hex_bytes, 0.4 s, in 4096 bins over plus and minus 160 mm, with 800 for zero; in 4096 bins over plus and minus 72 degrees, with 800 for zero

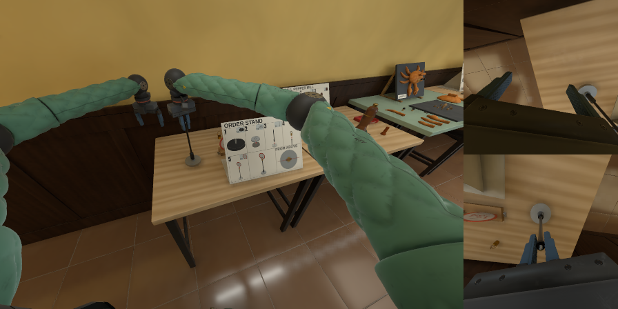R -221 380 661, 0 100 0, -76 0 -65, 15. L -448 427 778, 0 100 0, 99 0 -10, 110. Camera 610, 0 64 77, 100 0 0

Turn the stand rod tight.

7FA7F87FF7FF7FED50FF6801801800800800800000
